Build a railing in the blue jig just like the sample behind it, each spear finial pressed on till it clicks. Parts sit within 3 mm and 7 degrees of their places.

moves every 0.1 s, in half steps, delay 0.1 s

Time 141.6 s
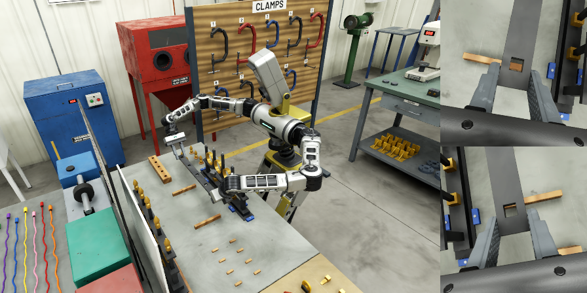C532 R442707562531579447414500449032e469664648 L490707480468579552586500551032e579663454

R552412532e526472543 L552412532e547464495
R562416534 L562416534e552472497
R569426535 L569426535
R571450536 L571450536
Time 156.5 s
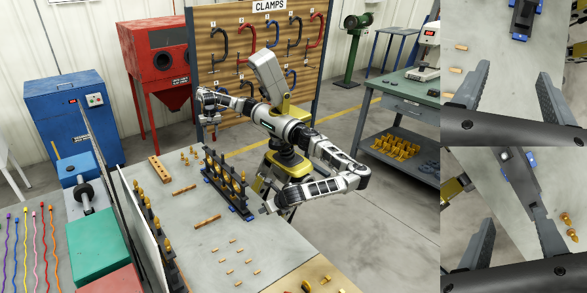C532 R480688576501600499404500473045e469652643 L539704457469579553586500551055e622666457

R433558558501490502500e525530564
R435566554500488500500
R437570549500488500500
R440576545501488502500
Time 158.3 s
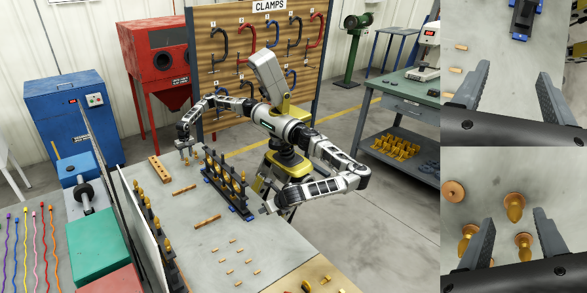C532 R440739606500600500414500449045e478672665 L539704457469579553586500551055e622666457

R499542498
R499554498
R500548500e497508495
R500530500e499502498
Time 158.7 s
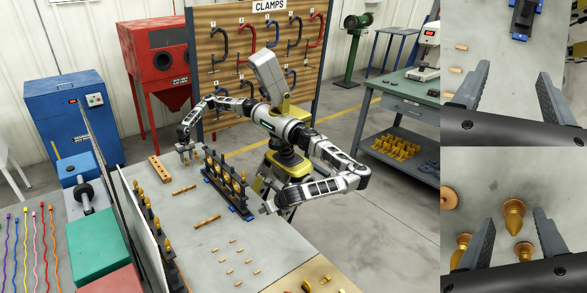C532 R439746605501600500414500449045e478674664 L539704457469579553586500551055e622666457

R500512500499500503500e500500500
Re501498502
R500498500500500500500
hold
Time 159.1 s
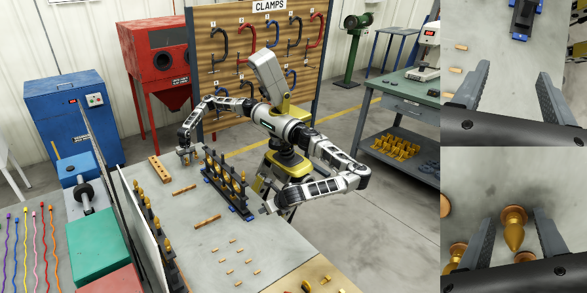C532 R439750606499600500414499449045e477674663 L539704457469579553586500551055e622666457

R500500500
R500500500500500500460
R500500500500500500460
R500500500500500500476
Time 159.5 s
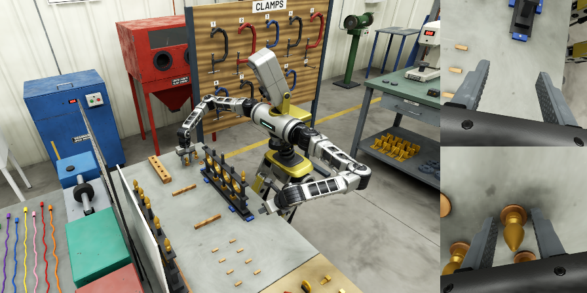C532 R439750606500600500414500449024e477674663 L539704457469579553586500551055e622666457

hold
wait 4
R502474495
R505446487
R514426464
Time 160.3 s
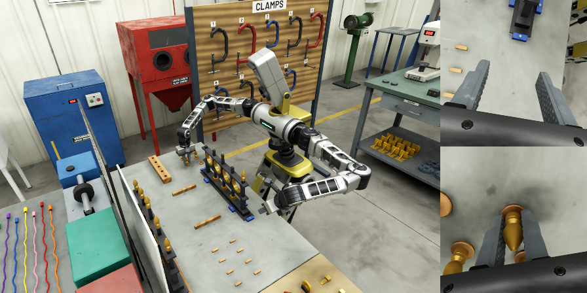C532 R439748605500600500414500449019e477673663 L539704457469579553586500551055e622666457

R521420443
R526420431
R529422428
R533424426
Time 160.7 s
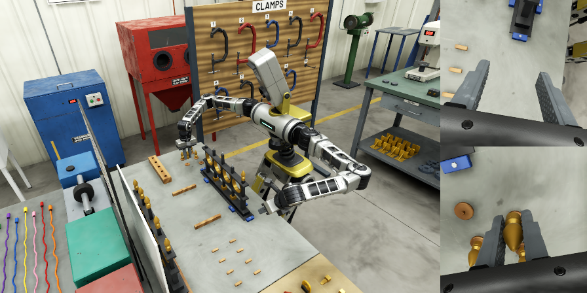C532 R444731594499600500414499449019e475670659 L539704457469579553586500551055e622666457

R534428425
R538430423e474470439
R540432422
R542434421
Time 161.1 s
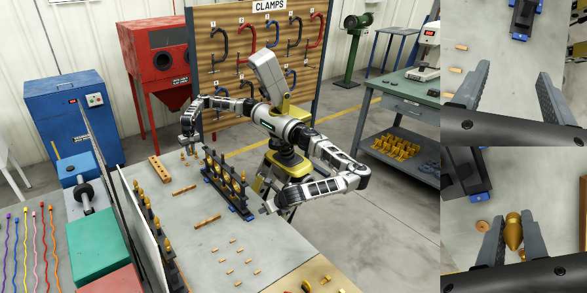C532 R452715578500600500414500449019e469665648 L539704457469579553586500551055e622666457

R545438420
R550444420
R552448421
R557452421
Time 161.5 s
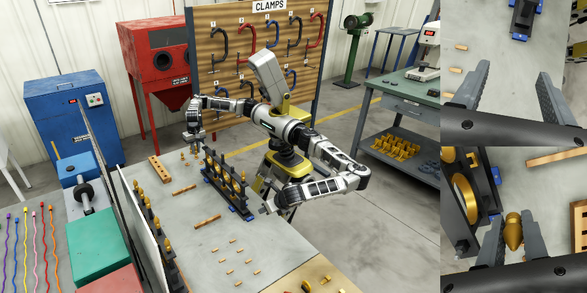C532 R462701560500600500414500449019e465658631 L539704457469579553586500551055e622666457

R560456419
R565460419
R570466421e515468417
R574472423e520470419
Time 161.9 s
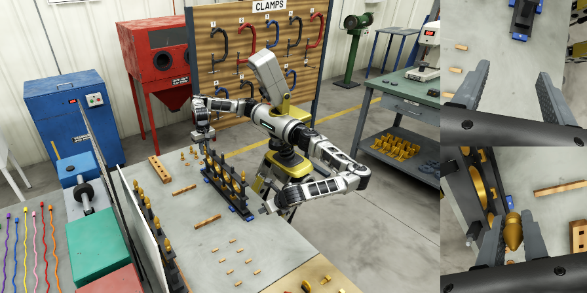C532 R476691543500600500414500449019e466652612 L539704457469579553586500551055e622666457

R577480426e525476421
R584490432499500498500
R589498441
R582504453
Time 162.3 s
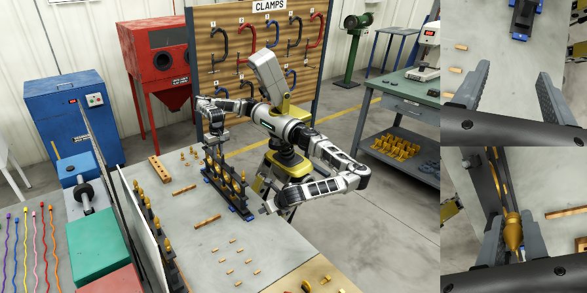C532 R493687527500600500414500449019e472647594 L539704457469579553586500551055e622666457

R568508466
R539508483
hold
hold
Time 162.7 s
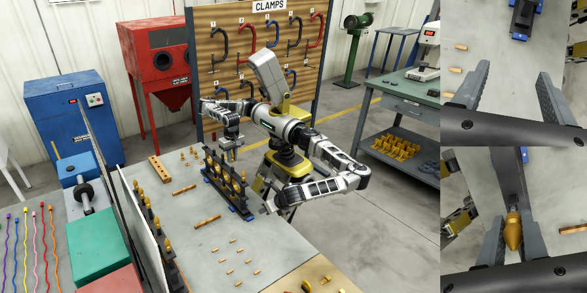C532 R508688519500600500414500449019e477646584 L540704457469579553586500551055e622666457

hold
R499508498
R497518499
R498524501
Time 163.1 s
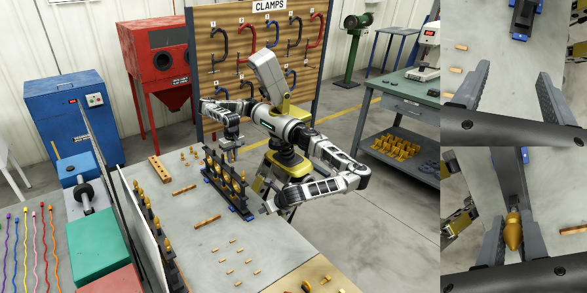C532 R508689519500600500414500449019e477646584 L539704457469579553586500551055e622666457

R500524500
R500522500
R500522500
R500520500
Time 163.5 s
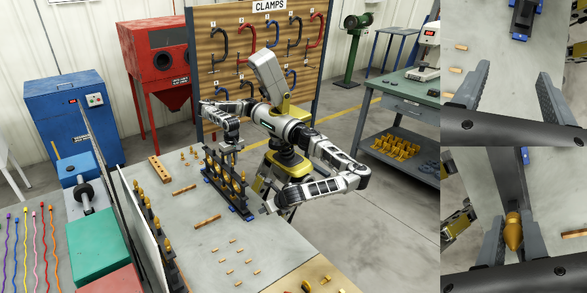C532 R508694519500600500414500449019e476649584 L539704457469579553586500551055e622666457

R500520500
R498522501
R498518501
R498510501
